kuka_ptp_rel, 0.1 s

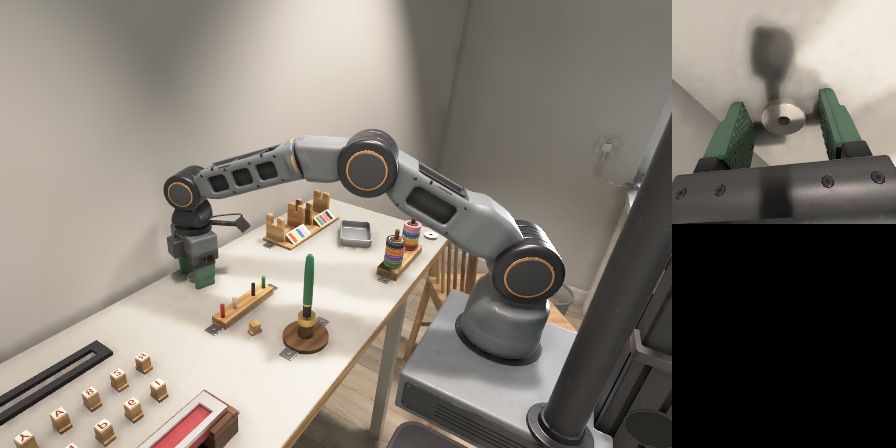R joints -21 57 55 0 68 128, 627 218 12, 0 0 -100, -96 29 0, 58. Torso joints 434. Base. Camera 46 704 494, 43 -79 -44, -86 -51 7

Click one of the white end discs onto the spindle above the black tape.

PTP_REL {A1 0.01, A2 0.05, A3 -0.08, A4 0.03, A5 0.07, A6 -0.02}
GRIP(19.7)
